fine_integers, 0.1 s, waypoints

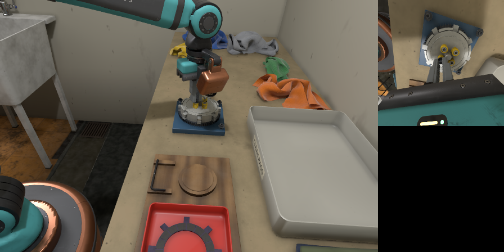R 681 -7 95, 0 0 -100, 100 7 0, 8. Camera 421 -573 460, 31 73 -61, 93 -37 4
68133,-707,9451,-21391,-22967,-61,847

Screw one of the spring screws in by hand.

68129,-720,9466,-27294,-15461,-8,43
